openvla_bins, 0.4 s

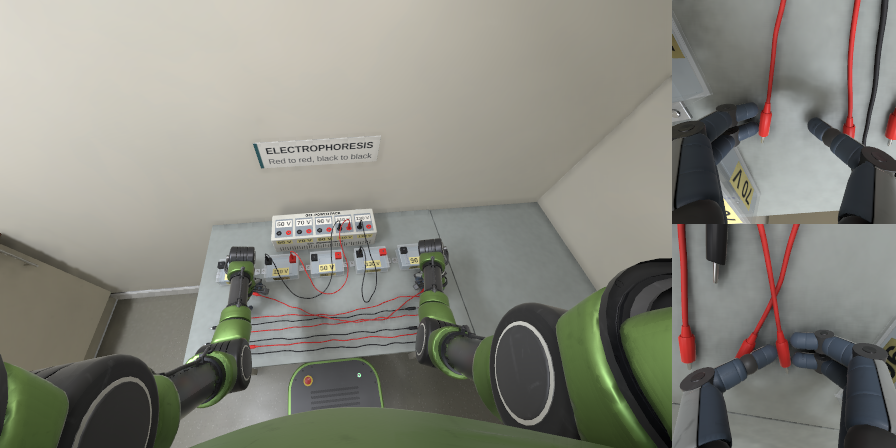R 351 260 996, 0 54 84, -47 -75 48, 13, tips 0 -15 130, 12 15 131, -12 15 131. L -315 287 965, 0 54 84, -19 83 -53, 52, tips 0 34 139, 12 -35 141, -12 -35 141. Base. Camera 1795, 0 -55 -84

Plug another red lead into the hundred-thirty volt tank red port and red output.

128 128 128 128 128 128 39 128 127 128 128 128 128 128 128 128 127 131 133 128 128 128 21 128 112 119 128 143 122 128 142 122 128 128 128
